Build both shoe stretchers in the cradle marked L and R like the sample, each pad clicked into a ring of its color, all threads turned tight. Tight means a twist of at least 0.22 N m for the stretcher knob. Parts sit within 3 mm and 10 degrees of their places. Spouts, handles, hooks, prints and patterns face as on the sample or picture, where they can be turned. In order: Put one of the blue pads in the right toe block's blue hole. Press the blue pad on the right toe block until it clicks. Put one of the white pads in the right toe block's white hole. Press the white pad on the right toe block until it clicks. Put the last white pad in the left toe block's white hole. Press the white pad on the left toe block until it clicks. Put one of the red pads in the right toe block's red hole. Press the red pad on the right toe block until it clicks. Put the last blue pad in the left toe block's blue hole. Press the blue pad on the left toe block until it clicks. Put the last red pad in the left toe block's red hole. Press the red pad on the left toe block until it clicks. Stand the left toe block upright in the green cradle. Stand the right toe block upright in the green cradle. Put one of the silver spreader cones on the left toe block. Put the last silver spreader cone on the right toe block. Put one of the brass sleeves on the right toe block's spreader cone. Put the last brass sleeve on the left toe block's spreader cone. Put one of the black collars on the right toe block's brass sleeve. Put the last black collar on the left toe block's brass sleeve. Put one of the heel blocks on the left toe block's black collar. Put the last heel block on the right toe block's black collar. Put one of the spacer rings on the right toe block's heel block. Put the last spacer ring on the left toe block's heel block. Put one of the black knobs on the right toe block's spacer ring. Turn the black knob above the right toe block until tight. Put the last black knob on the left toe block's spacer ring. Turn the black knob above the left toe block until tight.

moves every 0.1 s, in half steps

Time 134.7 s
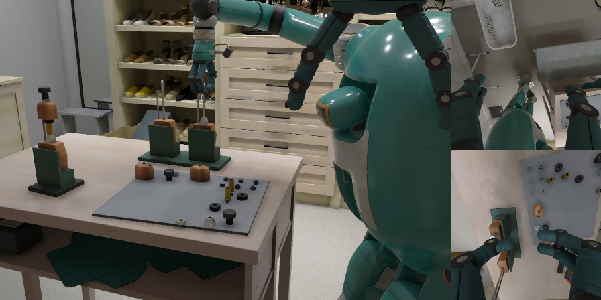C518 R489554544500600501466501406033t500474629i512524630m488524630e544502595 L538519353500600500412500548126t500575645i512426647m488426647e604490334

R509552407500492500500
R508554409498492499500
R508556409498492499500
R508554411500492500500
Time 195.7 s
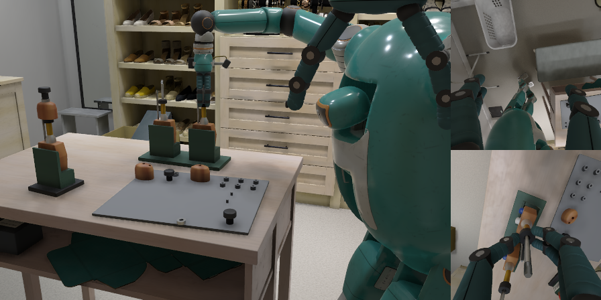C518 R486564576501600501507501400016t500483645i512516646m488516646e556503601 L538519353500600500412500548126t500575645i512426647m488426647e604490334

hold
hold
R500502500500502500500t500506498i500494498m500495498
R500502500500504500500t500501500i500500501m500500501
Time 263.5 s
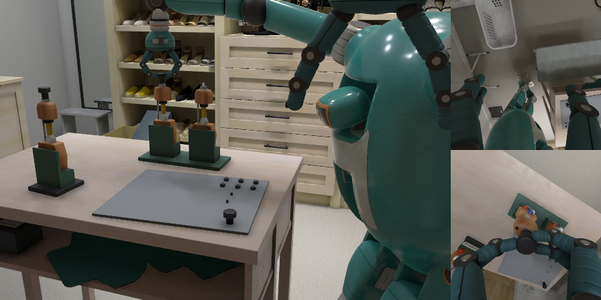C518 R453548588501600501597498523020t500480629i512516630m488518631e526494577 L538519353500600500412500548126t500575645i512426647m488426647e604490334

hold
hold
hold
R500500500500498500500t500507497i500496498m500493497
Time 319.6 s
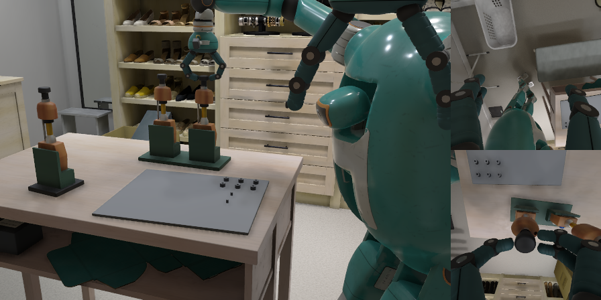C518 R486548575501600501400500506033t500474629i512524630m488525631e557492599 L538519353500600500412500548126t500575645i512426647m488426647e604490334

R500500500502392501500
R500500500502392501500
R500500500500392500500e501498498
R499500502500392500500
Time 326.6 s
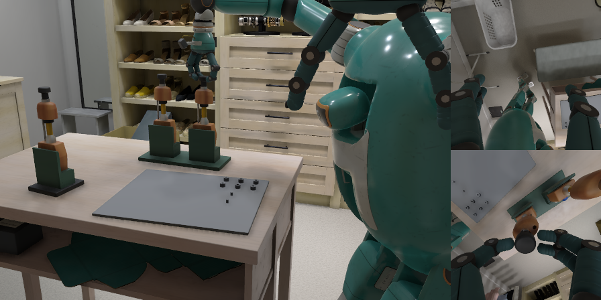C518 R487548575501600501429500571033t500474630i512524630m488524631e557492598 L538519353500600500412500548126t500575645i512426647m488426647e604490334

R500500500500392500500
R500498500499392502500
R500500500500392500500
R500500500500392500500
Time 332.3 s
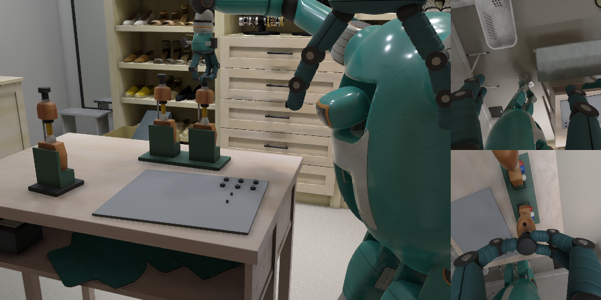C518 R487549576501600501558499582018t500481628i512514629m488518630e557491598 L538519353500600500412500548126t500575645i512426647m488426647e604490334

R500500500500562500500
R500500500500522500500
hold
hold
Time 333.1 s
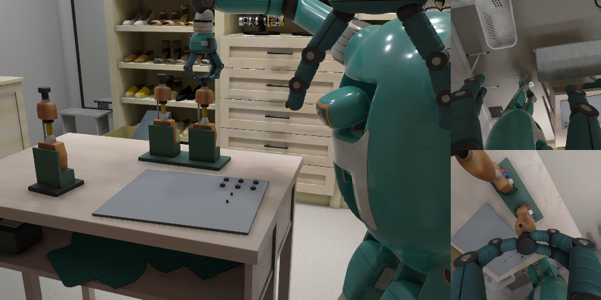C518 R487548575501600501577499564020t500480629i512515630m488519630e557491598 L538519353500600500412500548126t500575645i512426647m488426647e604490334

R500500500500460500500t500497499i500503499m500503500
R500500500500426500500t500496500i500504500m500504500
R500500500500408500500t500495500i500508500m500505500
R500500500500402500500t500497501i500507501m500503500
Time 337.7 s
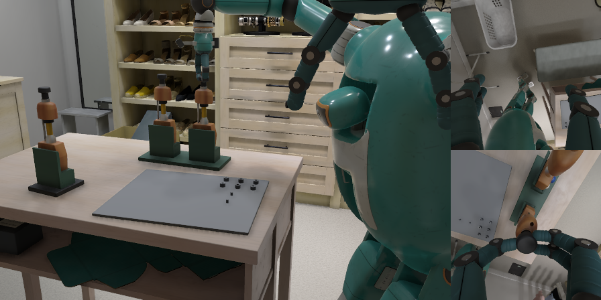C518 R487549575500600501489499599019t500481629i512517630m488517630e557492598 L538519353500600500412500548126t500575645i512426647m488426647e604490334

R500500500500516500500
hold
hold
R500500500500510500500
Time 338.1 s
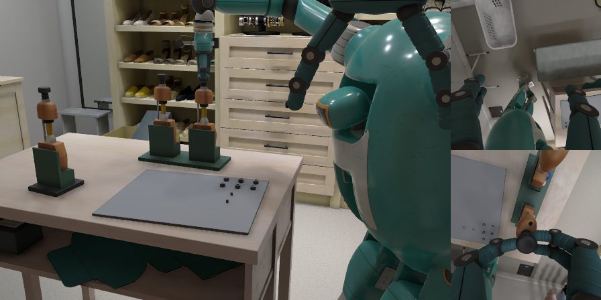C518 R487549575500600501496499600019t500481629i512517630m488517630e557492598 L538519353500600500412500548126t500575645i512426647m488426647e604490334

R500500500500518500500
R500500500500514500500
hold
hold
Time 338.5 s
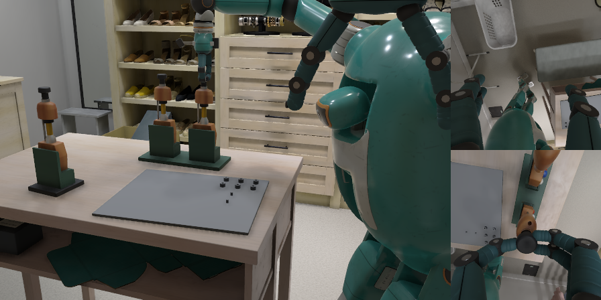C518 R487549575500600501504499600019t500481629i512517630m488517630e557492598 L538519353500600500412500548126t500575645i512426647m488426647e604490334

R500500500500504500500t500514492i500488494m500488494
R500500500500506500500t500505498i500495499m500496499
Rt500499500i500501500m500501500
Rt500498500i500502500m500502500
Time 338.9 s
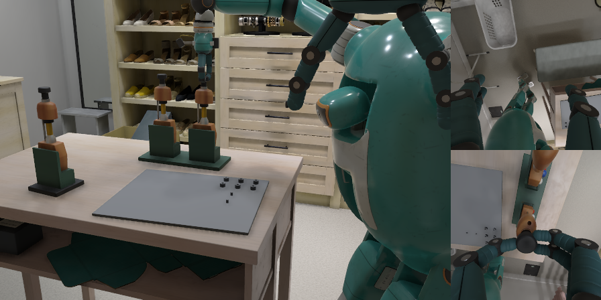C518 R487549575500600501506499600021t500480629i512518631m488518631e557492598 L538519353500600500412500548126t500575645i512426647m488426647e604490334

R500498500500500500500t500497500i500503500m500503500
R500492500500498500500t500496500i500504500m500504500
R500480500500498500500t500488501i500513500m500512500
R502468501t500486506i500519510m500519510
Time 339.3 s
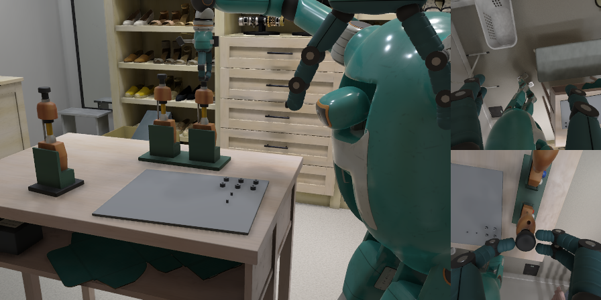C518 R487546575500600501505499600032t500474629i512523631m488523631e557492598 L538519353500600500412500548126t500575645i512426647m488426647e604490334

R511460499t500484513i500519515m500519515
R526456497t500489513i500513512m500513512
R554458494t500494508
R581466491
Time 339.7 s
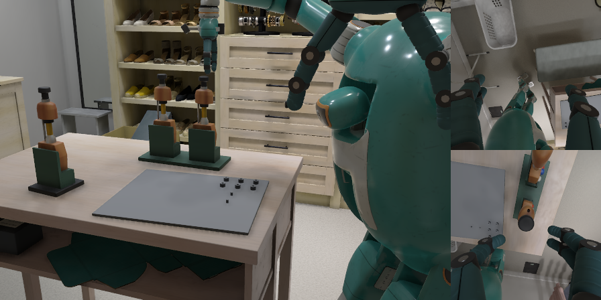C518 R493537574500600501505499600068t500458643i512543645m488543645e562490600 L538519353500600500412500548126t500575645i512426647m488426647e604490334

R594472490
R598480490
R594484489t500499500
R586488488e560522514
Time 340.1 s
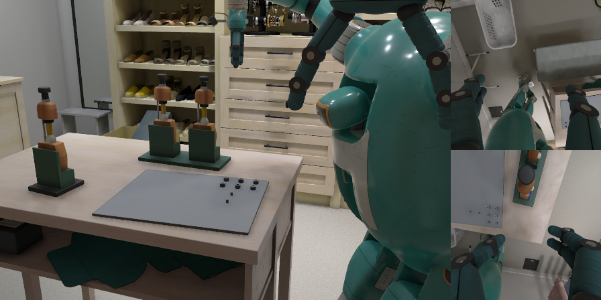C518 R514532572499600502505498600069t500457644i512543645m488543645e578492604 L538519353500600500412500548126t500575645i512426647m488426647e604490334

R564492493
R538496496
R517498498
hold
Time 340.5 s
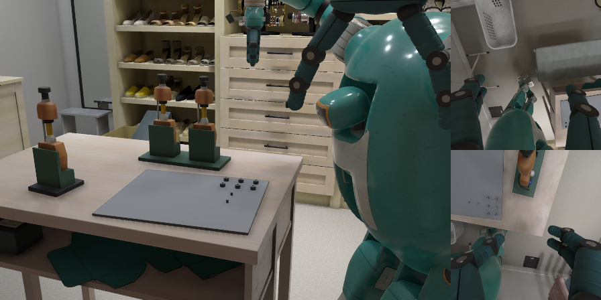C518 R524531570500600501505499600070t500456644i512543645m488543645e585496605 L538519353500600500412500548126t500575645i512426647m488426647e604490334

hold
hold
hold
hold
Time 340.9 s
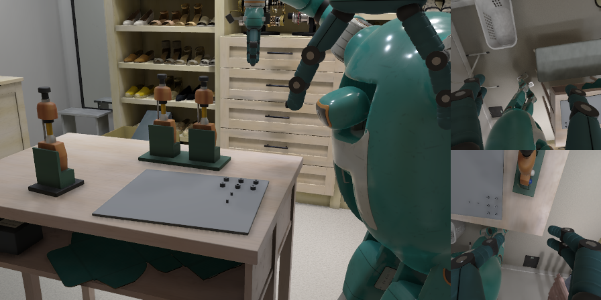C518 R523531570500600501505499600070t500456644i512543645m488543645e584495605 L538519353500600500412500548126t500575645i512426647m488426647e604490334

hold
hold
hold
hold
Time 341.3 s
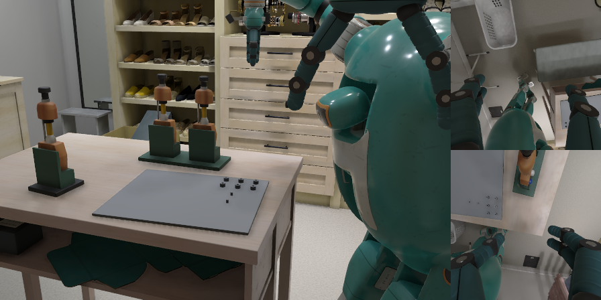C518 R523531570500600501505499600070t500456644i512543645m488543645e584495605 L538519353500600500412500548126t500575645i512426647m488426647e604490334

done
